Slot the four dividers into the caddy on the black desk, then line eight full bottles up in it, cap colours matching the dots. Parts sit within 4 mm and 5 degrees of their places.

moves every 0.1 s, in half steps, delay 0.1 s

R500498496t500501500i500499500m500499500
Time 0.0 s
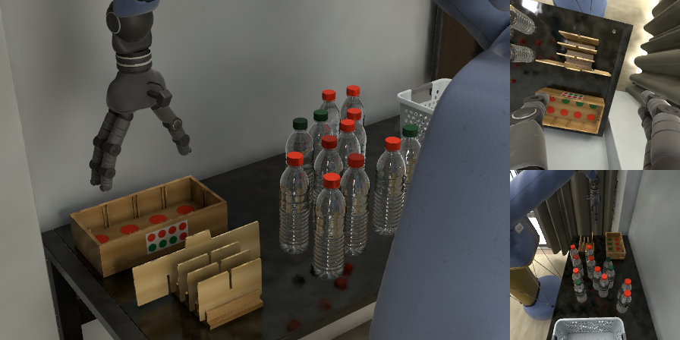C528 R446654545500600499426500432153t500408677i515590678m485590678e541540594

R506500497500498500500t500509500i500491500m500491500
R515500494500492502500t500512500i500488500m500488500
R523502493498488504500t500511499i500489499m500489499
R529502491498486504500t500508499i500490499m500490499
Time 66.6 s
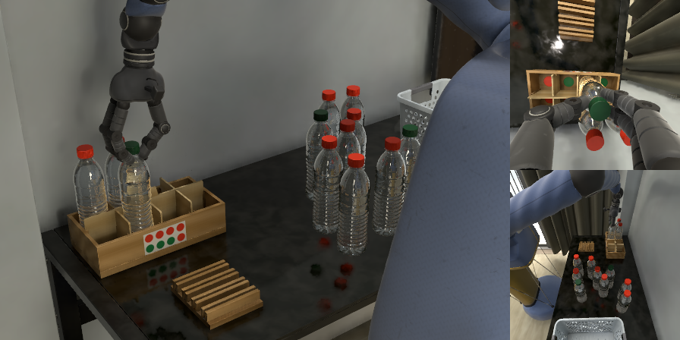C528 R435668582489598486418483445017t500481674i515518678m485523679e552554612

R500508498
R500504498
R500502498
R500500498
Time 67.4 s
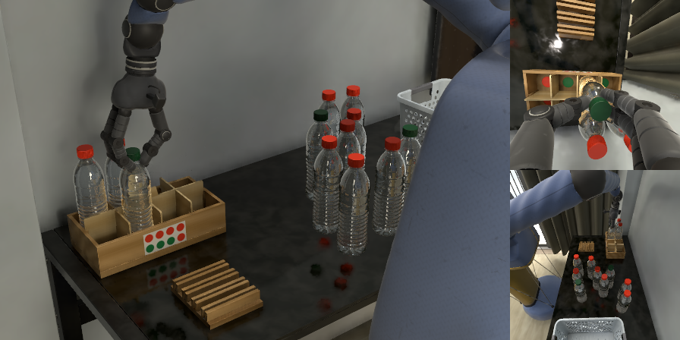C528 R436671582488598486418482445018t500481673i515518678m485524679e552556614

Rt500497501i500503500m500502500
Rt500495501i500504500m500503500
Rt500484502i500516500m500510499
Rt500481503m500510499
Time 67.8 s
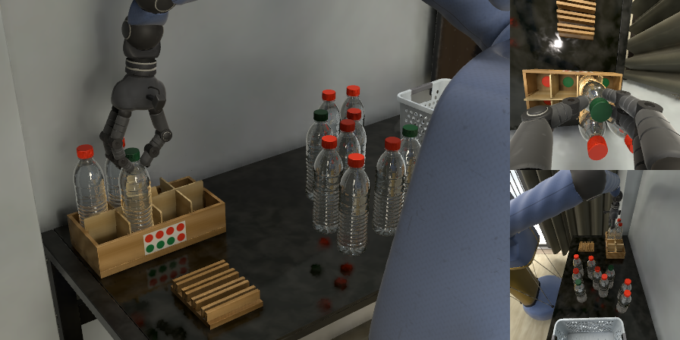C528 R436671582488598486418483445026t500477674i515522678m485528679e552556614

Rt500487502i500510500m500507499
Rt500497501m500501500
Rt500502500
hold
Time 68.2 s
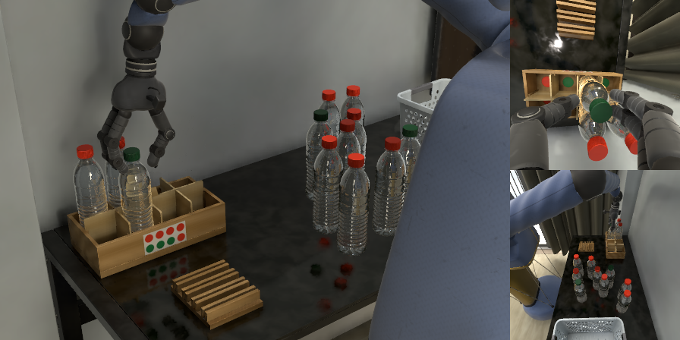C528 R436672582488598486418483445051t500462676i515535678m485536678e552556614

Rm500499500
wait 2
R500478496
R500458496
R500444498
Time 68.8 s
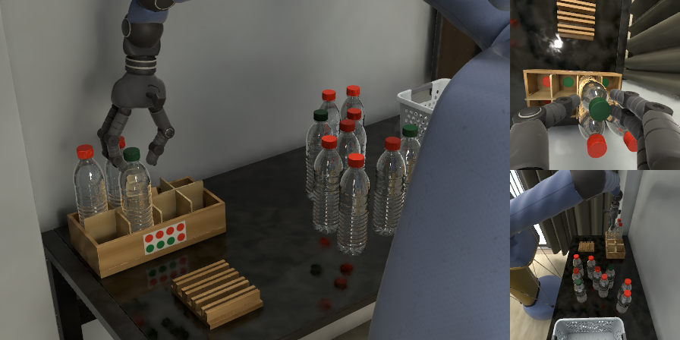C528 R436669582488598486418482445049t500464676i515535678m485535678e552556613

R502444498500500498500e502470484
R512452497502500496500
R528464499507500495500
R558464507509498495500
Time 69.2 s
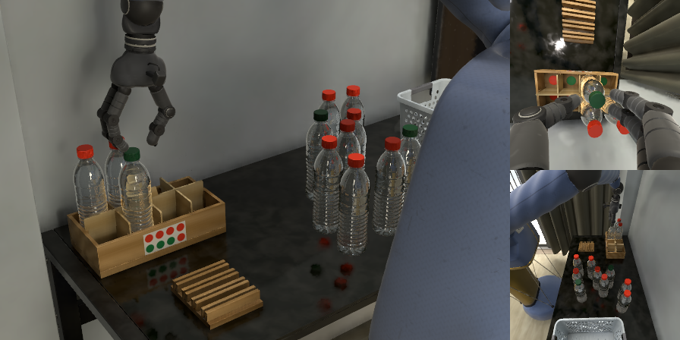C528 R438658582489599488418484445049t500464676i515535678m485535678e554549611

R585458512511498495500t500504500i500496500m500496500
R612464520511500495500i500497499m500496499e578458518
R624478521509500493500t500513497i500489497m500489497e590466525
R630492524t500502500i500497500m500497500e600482536
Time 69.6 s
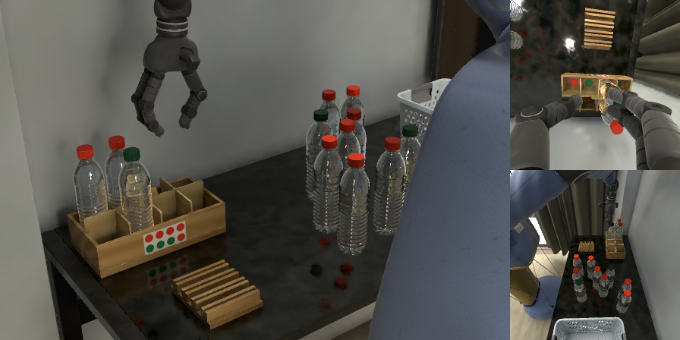C528 R457652586492600495418491444042t500467676i515532678m485532678e567540613

R632500524t500510497i500491498m500491498e610496544
R634506524t500495502i500503502m500503502e616504542
R632508522e618508539
R631510520e619512535
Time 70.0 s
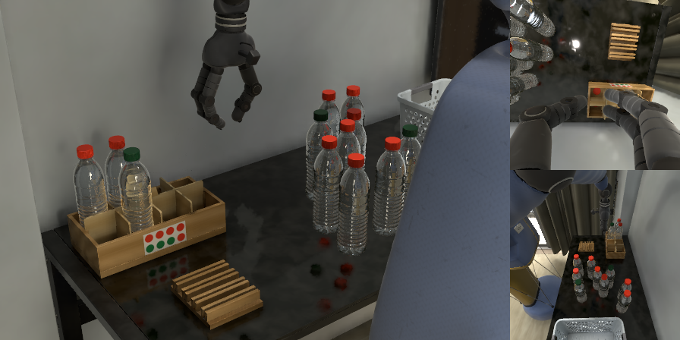C528 R486652592493600496418492443032t500472675i515527677m485527677e591537622

R630510522e623518531
R630518524i500501500m500501500e624526527
R628524524e622530523
R620530521e614536520
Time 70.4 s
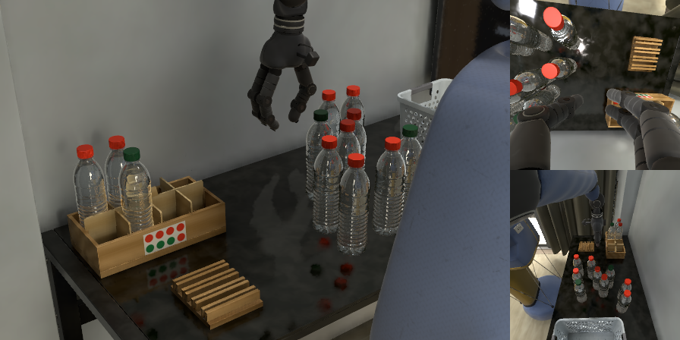C528 R513655598493600496418492443040t500468677i515530678m485530678e618541628

R606534519e603540517
R579528514e577534509
R553520509
R526508501
